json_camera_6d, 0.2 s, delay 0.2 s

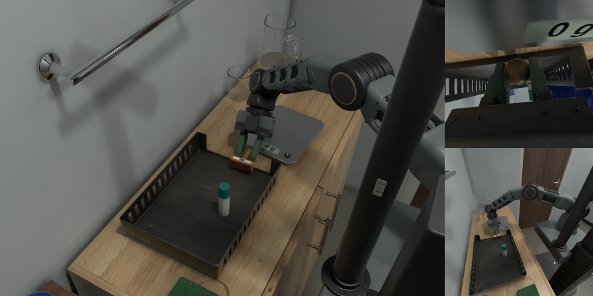R 70 9 1140, -25 96 9, 92 26 -29, 29. Camera 821, 0 -73 -68
{"arm": {"position": [0.070, 0.009, 1.140], "rotation": [0.303, -0.005, 0.953, 0.919, 0.265, -0.290], "gripper": 0.029}}

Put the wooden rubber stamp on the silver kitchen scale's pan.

{"arm": {"position": [0.071, -0.045, 1.092], "rotation": [0.340, -0.147, 0.929, 0.919, 0.264, -0.294], "gripper": 0.000}}
